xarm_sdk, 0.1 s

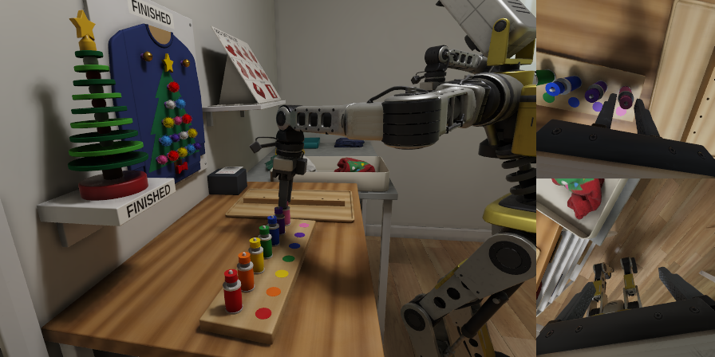R 307 -151 245, 0 0 -100, 0 -100 0, 110. L 307 540 90, 10 7 -99, 60 -80 0, 32. Base. Camera -279 989 356, 80 -54 -27, -58 -82 -5
right.set_servo_cartesian([306.5, -150.6, 244.7, -180.0, 0.0, 0.0])
right.set_gripper_position(850)
left.set_servo_cartesian([306.9, 540.4, 89.8, -180.0, -7.0, 37.0])
left.set_gripper_position(247)
base.move(0.0, 0.0, 0.0)

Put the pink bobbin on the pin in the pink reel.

right.set_servo_cartesian([306.5, -150.6, 244.8, -180.0, 0.0, 0.0])
left.set_servo_cartesian([306.2, 539.7, 93.8, -180.1, -7.0, 37.0])
base.move(-0.1, 0.0, 0.0)
